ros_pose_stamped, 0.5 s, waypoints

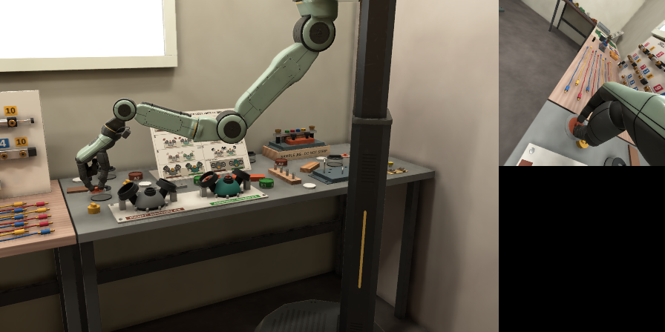R 726 313 110, -5 -5 -100, 85 53 -6, 0, tips 20 44 149, 21 71 150, 8 53 79, -13 50 70. Base. Camera -71 1547 568, 22 -94 -27, -97 -23 0
pose: {position: {x: 0.7261, y: 0.3135, z: 0.1098}, orientation: {x: -0.485, y: -0.874, z: 0.031, w: 0.009}}
gripper: {position: 0.0000}
thumb: {thumb_x: 0.0200, thumb_y: 0.0436, thumb_z: 0.1486}
index: {index_x: 0.0215, index_y: 0.0709, index_z: 0.1501}
middle: {middle_x: 0.0084, middle_y: 0.0532, middle_z: 0.0789}
ring: {ring_x: -0.0134, ring_y: 0.0504, ring_z: 0.0697}
base: {forward: 0.0000, left: 0.0000, turn_left: 0.000}

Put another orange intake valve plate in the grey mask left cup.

pose: {position: {x: 0.7260, y: 0.3140, z: 0.0749}, orientation: {x: -0.485, y: -0.874, z: 0.031, w: 0.009}}
thumb: {thumb_x: 0.0213, thumb_y: 0.0496, thumb_z: 0.1468}
index: {index_x: 0.0223, index_y: 0.0653, index_z: 0.1485}
middle: {middle_x: 0.0084, middle_y: 0.0531, middle_z: 0.0791}
ring: {ring_x: -0.0134, ring_y: 0.0500, ring_z: 0.0700}
